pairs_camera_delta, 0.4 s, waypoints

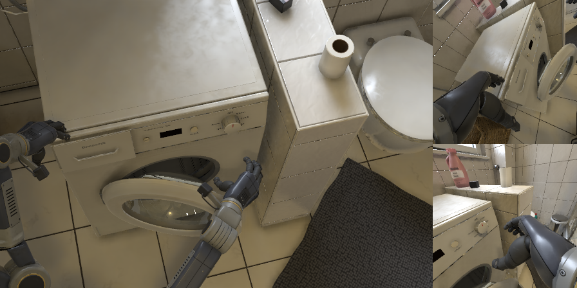R 42 72 1537, -25 -33 91, 85 -52 5, 79, tips 15 0 125, 21 94 126, 4 95 125, -12 93 122, -28 94 108. L -408 24 1441, -4 41 91, -51 78 -38, 96, tips 15 12 123, 21 -106 124, 4 -106 125, -13 -107 122, -28 -104 102. Camera 2242, 4 -41 -91

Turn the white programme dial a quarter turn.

R: position x=+10 y=-74 z=+62 rotation rx=+14.7 ry=-3.6 rz=+11.9 grip=-13 thumb thumb_x=+0 thumb_y=+7 thumb_z=+0 index index_x=+0 index_y=-4 index_z=+0 middle middle_x=+0 middle_y=-8 middle_z=+0 ring ring_x=+0 ring_y=-7 ring_z=+0 little little_x=+0 little_y=-5 little_z=+1 | L: position x=+0 y=+0 z=+0 rotation rx=+0.0 ry=+0.0 rz=-0.1
